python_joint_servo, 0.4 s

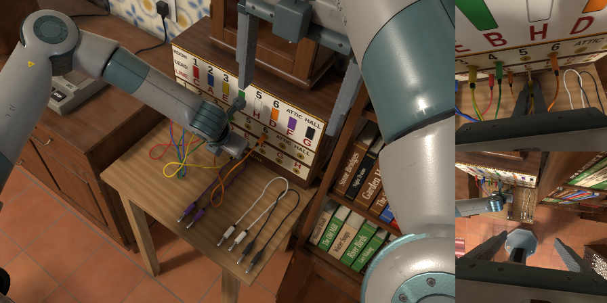R joints 143 13 -104 66 -42 110 -128, 529 -61 550, 0 0 -100, 6 -100 0, 128. L joints 109 28 -123 104 -109 58 86, 712 154 72, 45 3 -89, 6 -100 0, 11. Torso joints 523. Base. Camera 183 -230 917, 48 37 -79, 64 -77 3
right.servo_j([2.497, 0.222, -1.813, 1.152, -0.733, 1.920, -2.227])
right.gripper.move(0.128)
left.servo_j([1.900, 0.491, -2.144, 1.807, -1.895, 1.018, 1.503])
left.gripper.move(0.011)
torso.move(0.523)
base.move(0.000, 0.000, 0.000)

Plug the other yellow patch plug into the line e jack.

left.servo_j([1.878, 0.471, -2.132, 1.710, -1.858, 1.000, 1.424])
left.gripper.move(0.000)
